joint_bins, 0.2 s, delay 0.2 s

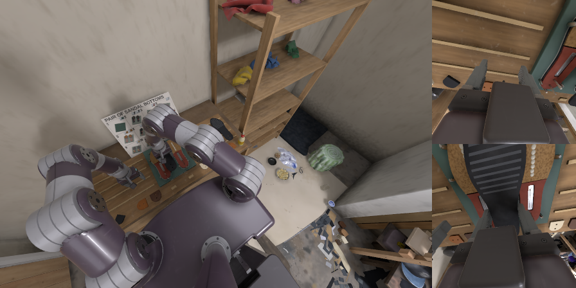R joints -25 64 12 77 1 26 24, 476 12 96, 0 -1 -100, 1 -100 1, 59. L joints 3 49 40 74 -3 17 0, 450 221 73, 0 0 -100, 1 -100 0, 70. Torso joints 849. Base. Camera -4 -19 910, 41 -29 -86, -56 -83 1

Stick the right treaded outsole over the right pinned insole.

128 128 128 128 128 128 128 134 128 128 128 128 128 128 128 190 128 128 128 128
